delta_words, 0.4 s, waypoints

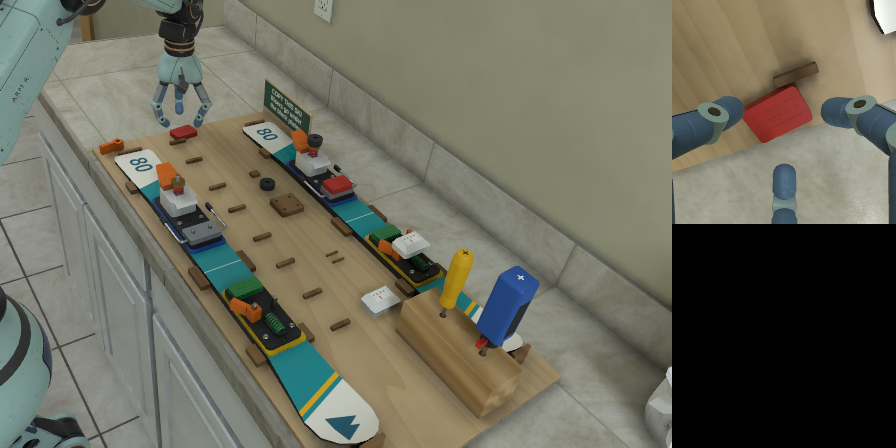R -249 689 1189, -1 100 -1, -97 0 26, 58, tips 0 -38 147, 31 18 147, -31 18 147. Base. Camera 750, 8 62 78, 99 -13 0

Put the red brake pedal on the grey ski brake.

R right 1 down 8 near 1 tipaway 1 close 13t500505499i495497499m504497499 B500500500
